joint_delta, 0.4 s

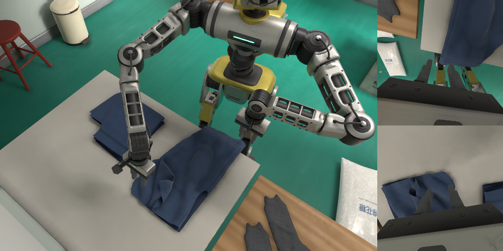R joints 81 23 -105 60 -96 62 53, 594 -173 85, 20 -1 -98, -20 -98 -3, 39. L joints 72 44 -89 134 -108 91 78, 291 128 157, 1 0 -100, -20 -98 -1, 40. Torso joints 463. Base. Camera 904 156 1052, -52 -23 -82, -43 90 2

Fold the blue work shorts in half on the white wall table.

R518485498573486529586511
